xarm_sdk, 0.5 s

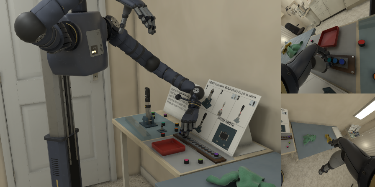R 449 -285 604, 0 0 -100, 100 0 0, 96, tips 15 -12 123, 21 106 124, 4 106 125, -13 107 122, -28 104 102. L 469 246 31, 0 -3 -100, 13 99 -3, 12, tips 15 -36 123, 24 -65 125, 5 -61 124, -10 -43 56, -22 -42 51. Base. Camera 944 -1421 705, -38 89 -25, 92 39 -4
right.set_servo_cartesian([448.9, -284.8, 604.4, -180.0, 0.0, 90.0])
right.set_gripper_position(850)
right.move_thumb(14.9, -12.0, 123.1)
right.move_index(21.1, 105.6, 124.2)
right.move_middle(3.9, 106.3, 125.3)
right.move_ring(-12.5, 106.7, 121.6)
right.move_little(-28.1, 104.4, 102.2)
left.set_servo_cartesian([468.6, 245.6, 31.1, -178.1, 0.2, 172.5])
left.set_gripper_position(103)
left.move_thumb(15.3, -36.3, 123.0)
left.move_index(23.8, -64.7, 125.2)
left.move_middle(4.9, -61.2, 124.1)
left.move_ring(-10.3, -43.0, 56.1)
left.move_little(-22.0, -42.1, 50.8)
base.move(0.0, 0.0, 0.0)

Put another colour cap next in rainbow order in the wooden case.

right.set_servo_cartesian([449.1, -284.4, 604.5, -180.0, 0.0, 90.0])
left.set_servo_cartesian([468.8, 245.7, 30.9, -178.1, 0.1, 172.5])
left.set_gripper_position(267)
left.move_thumb(15.3, -23.4, 124.0)
left.move_index(24.0, -73.4, 125.4)
left.move_middle(5.9, -71.6, 125.3)
left.move_ring(-10.3, -41.0, 59.1)
left.move_little(-22.0, -40.1, 53.8)
base.move(0.1, 0.0, 0.0)
